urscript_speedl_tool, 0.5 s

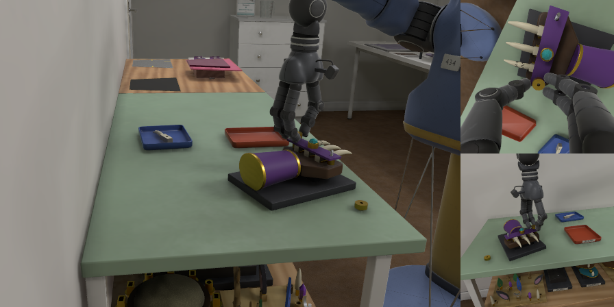R 161 304 998, 0 100 1, -75 1 -66, 23, tips 0 -24 177, 15 22 178, -15 22 178. Camera 1225, 1 34 94, 100 -3 0

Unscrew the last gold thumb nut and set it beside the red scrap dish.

speedl(in_tool([-0.004, 0.000, 0.000, 0.00, 0.00, -0.70]), a=5)
rq_move(234)
set_thumb([0.000, 0.003, -0.001])
set_index([0.000, -0.001, -0.001])
set_middle([0.000, -0.001, 0.000])
